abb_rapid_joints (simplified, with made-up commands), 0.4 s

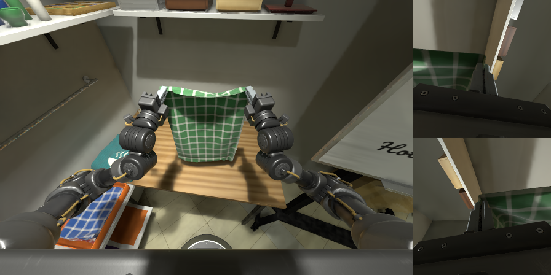R joints 38 27 -58 133 55 -50 -92, 587 -153 573, 96 21 19, 19 0 -98, 2. L joints 40 28 -60 133 58 -50 -93, 587 154 573, 96 -21 19, -19 0 98, 2. Torso joints 945. Base. Head 0 49. Camera 130 0 838, 66 0 -75, 0 -100 0
T_ROB_R: MoveAbsJ [38.4,27.3,-58.1,133.2,55.4,-49.7,-92.1], v10, fine, tool0;
T_ROB_R: g_MoveTo 2.4;
T_ROB_L: MoveAbsJ [39.9,28.1,-60.3,133.4,57.7,-50.0,-92.6], v10, fine, tool0;
T_ROB_L: g_MoveTo 1.9;
Set_torso [945.0];
Set_base [0.0,0.0,0.0];
Set_head [0.0,48.8];

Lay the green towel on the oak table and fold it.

T_ROB_R: MoveAbsJ [38.4,27.4,-58.3,133.2,55.5,-49.4,-92.0], v80, fine, tool0;
T_ROB_R: g_MoveTo 4.9;
T_ROB_L: MoveAbsJ [39.9,28.3,-60.6,133.3,57.9,-49.7,-92.4], v80, fine, tool0;
T_ROB_L: g_MoveTo 0.0;
Set_torso [916.8];
Set_base [0.2,0.0,0.0];
